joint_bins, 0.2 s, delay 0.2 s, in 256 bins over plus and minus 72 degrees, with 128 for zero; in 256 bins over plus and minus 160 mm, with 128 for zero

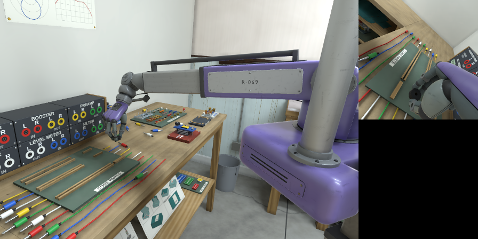R joints -33 82 231 37 -88 -101, 559 459 96, 0 1 -100, -65 76 0, 16, tips 15 31 122, 24 64 123, 6 61 123, -8 28 65, -17 31 57. Torso joints 701. Base. Camera -312 568 466, 87 -37 -32, -38 -92 5

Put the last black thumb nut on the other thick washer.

134 128 124 126 122 120 3 128 128 128 128 128 128 128 128 128 128 128 128 128 128 128 128 128 128 128
